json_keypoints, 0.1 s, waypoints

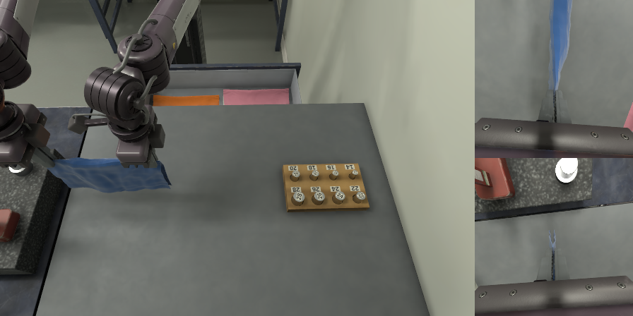R 694 -125 1089, -1 0 -100, -100 -5 1, 2. L 682 92 1087, 0 0 -100, -100 -5 0, 2. Base. Camera 969 285 1626, -49 -2 -87, -5 100 1
{"right": {"points": [694.9, -125.5, 1209.5, 705.4, -124.8, 1089.4, 683.0, -125.9, 1089.5]}, "left": {"points": [682.8, 91.1, 1206.6, 671.1, 91.0, 1086.7, 693.5, 92.1, 1086.6]}, "base": [0.0, 0.0, 0.000]}

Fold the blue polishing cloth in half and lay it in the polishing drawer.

{"right": {"points": [672.2, -120.8, 1206.6, 682.0, -119.8, 1086.5, 661.6, -120.8, 1086.6]}, "left": {"points": [660.0, 96.7, 1203.7, 649.2, 96.0, 1083.7, 669.7, 97.2, 1083.6]}}
